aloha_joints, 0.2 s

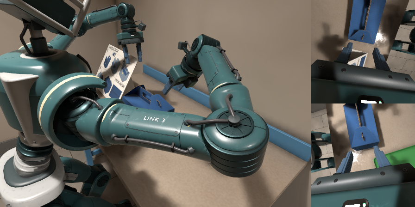R joints 113 68 -92 117 127 -73 -35, 382 -176 256, 5 58 -81, 100 -8 0, 55. L joints 116 40 -88 103 122 -91 -28, 404 105 292, -2 -26 -97, -100 8 0, 55. Torso joints 306. Base. Camera -58 -593 536, 57 66 -49, 77 -64 3
[2.031, 0.705, -1.534, 1.792, 2.122, -1.580, -0.487, 0.50, 1.965, 1.193, -1.604, 2.048, 2.210, -1.281, -0.619, 0.50, 0.306, 0.000, 0.000, 0.000]

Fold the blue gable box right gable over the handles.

[2.050, 0.698, -1.524, 1.763, 2.141, -1.610, -0.494, 0.54, 2.076, 1.191, -1.579, 1.949, 2.252, -1.490, -0.624, 0.54, 0.306, 0.000, 0.000, 0.000]
